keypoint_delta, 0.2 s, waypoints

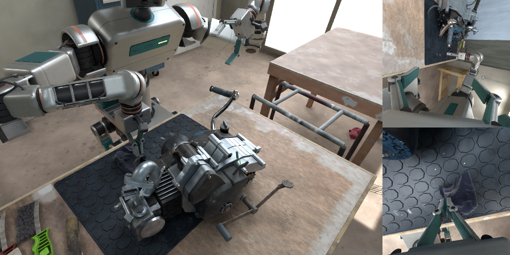R -170 632 625, 0 100 -1, -72 -1 -69, 3. L 128 395 946, -59 52 -62, -45 -85 -28, 144. Camera 654, 2 64 77, 100 -3 0

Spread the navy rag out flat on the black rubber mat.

R500501500496500497503500503 L500500500498496499502504501
